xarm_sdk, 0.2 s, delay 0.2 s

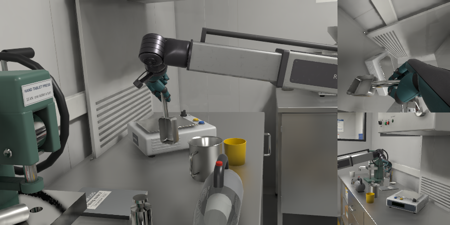R 511 -510 1106, -57 -8 -82, 2 -100 9, 5, tips 14 37 121, 24 61 122, 6 53 121, -8 29 64, -17 31 56. Camera 1062 494 1315, -48 -85 -22, -86 50 -6
arm.set_servo_cartesian([511.3, -510.2, 1106.0, 174.0, 34.5, -2.5])
arm.set_gripper_position(50)
arm.move_thumb(14.4, 36.8, 120.8)
arm.move_index(24.2, 61.1, 122.5)
arm.move_middle(6.3, 53.2, 120.7)
arm.move_ring(-7.5, 28.7, 63.6)
arm.move_little(-17.0, 31.3, 56.3)

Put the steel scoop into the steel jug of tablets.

arm.set_servo_cartesian([454.0, -436.9, 1150.4, 171.2, 34.9, 2.8])
arm.set_gripper_position(1)
arm.move_thumb(17.2, 48.4, 116.1)
arm.move_index(21.8, 51.9, 120.4)
arm.move_middle(6.1, 51.0, 119.7)
arm.move_ring(-7.7, 28.9, 62.5)
arm.move_little(-16.6, 31.4, 56.9)
